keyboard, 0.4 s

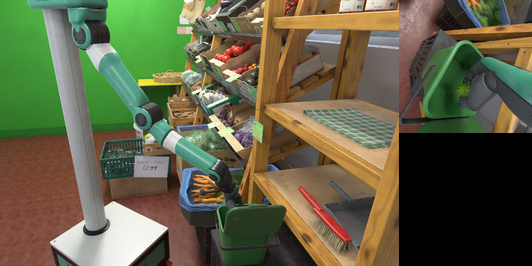R 191 773 894, 43 70 -57, 28 49 82, 38, tips 21 27 153, 29 86 154, 6 85 154. Camera 1450, 0 38 93, 100 0 0

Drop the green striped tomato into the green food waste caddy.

> f1 x15 thumb 0 -1 0
